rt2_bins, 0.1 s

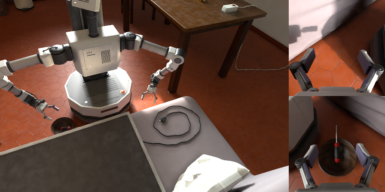R 169 -395 212, 55 65 -53, 76 -65 0, 86. L 306 323 203, 60 -60 -53, -71 -71 0, 96. Camera 1263 -254 1465, -59 33 -73, 43 90 7

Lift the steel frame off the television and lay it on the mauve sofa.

0 128 128 136 128 128 128 26 128 128 136 128 128 128 0
